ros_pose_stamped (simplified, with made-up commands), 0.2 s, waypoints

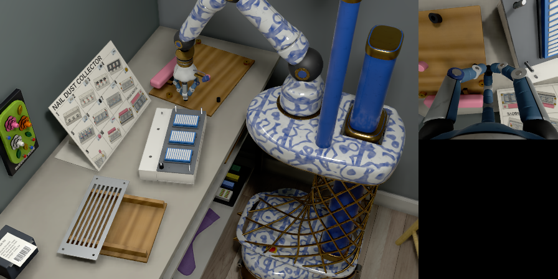R 501 -19 84, 2 -1 -100, 65 76 1, 10, tips 0 -12 146, 11 6 146, -12 6 146. Base. Camera -214 1438 1462, 28 -65 -71, -92 -38 -1
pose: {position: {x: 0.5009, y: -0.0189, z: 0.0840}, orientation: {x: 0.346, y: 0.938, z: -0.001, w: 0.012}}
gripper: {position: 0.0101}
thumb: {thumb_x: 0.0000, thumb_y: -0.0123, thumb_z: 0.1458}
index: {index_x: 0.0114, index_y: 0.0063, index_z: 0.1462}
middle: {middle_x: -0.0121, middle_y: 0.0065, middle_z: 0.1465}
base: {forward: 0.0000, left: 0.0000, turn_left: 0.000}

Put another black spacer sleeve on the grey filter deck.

pose: {position: {x: 0.4573, y: 0.0605, z: 0.1140}, orientation: {x: 0.345, y: 0.939, z: 0.000, w: 0.009}}
gripper: {position: 0.0000}
thumb: {thumb_x: 0.0000, thumb_y: -0.0047, thumb_z: 0.1419}
index: {index_x: -0.0001, index_y: 0.0004, index_z: 0.1400}
middle: {middle_x: 0.0002, middle_y: -0.0005, middle_z: 0.1401}
base: {forward: -0.0002, left: -0.0003, turn_left: 0.000}
